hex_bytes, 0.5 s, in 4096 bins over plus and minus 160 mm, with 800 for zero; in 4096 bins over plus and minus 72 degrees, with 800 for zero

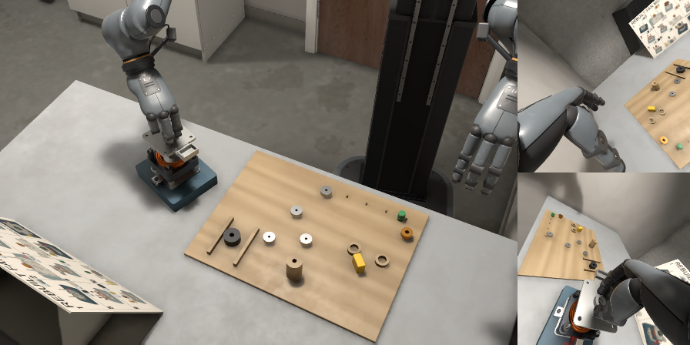R -216 874 843, 1 100 -3, 46 -3 -89, 19, tips 16 27 124, 25 62 124, 6 63 124, -14 43 57. L 332 722 624, 0 100 0, 56 0 83, 96, tips 17 13 122, 29 -106 123, 6 -107 125, -18 -107 121. Base. Camera 1038, -3 77 64, 100 3 0

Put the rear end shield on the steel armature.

7E87F28158008027FCF59800800800800800800800800800800800800800800800800800800000800800800800800800800800800800800800800800800
